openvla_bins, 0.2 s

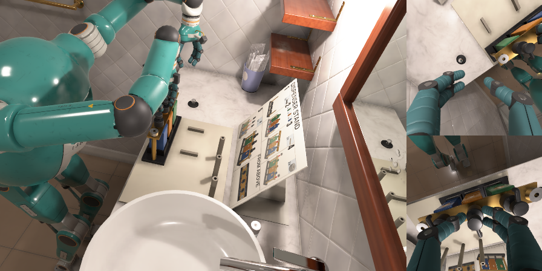R -130 -104 984, -13 72 68, 42 -58 70, 28, tips 0 -23 145, 12 21 147, -12 22 146. L -61 -273 1089, -12 73 67, -76 36 -53, 34, tips 0 26 145, 12 -25 147, -12 -25 146. Base. Camera 773, 12 -73 -68

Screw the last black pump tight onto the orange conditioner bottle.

128 129 129 128 127 127 22 128 131 129 128 128 128 128 125 129 128 128 128 128 128 128 68 128 128 128 128 128 128 128 128 128 128 128 128
